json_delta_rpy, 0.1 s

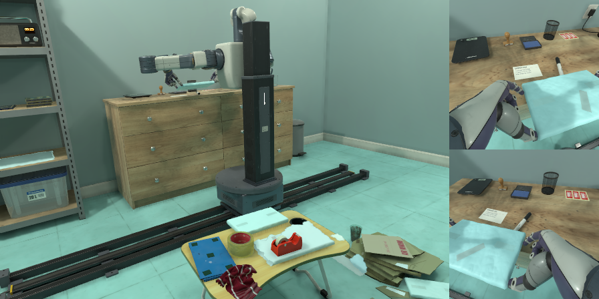R 459 -44 866, -15 57 -81, 97 -9 -25, 54, tips 18 -1 124, 20 93 125, 6 44 75, -10 40 66, -22 40 59. L 476 231 865, -21 -55 -81, -97 2 24, 53, tips 12 1 125, 19 -97 124, 5 -35 75, -9 -33 67, -20 -34 60. Base. Camera -1504 1181 978, 80 -53 -27, -56 -82 -5

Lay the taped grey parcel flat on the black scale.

{"right": {"position": {"x": 17.3, "y": -0.9, "z": 1.3}, "rotation": {"roll": 0.1, "pitch": -1.6, "yaw": 0.0}, "grip": 0.52}, "left": {"position": {"x": 17.2, "y": -1.2, "z": 0.9}, "rotation": {"roll": 0.0, "pitch": -1.6, "yaw": 0.2}}}
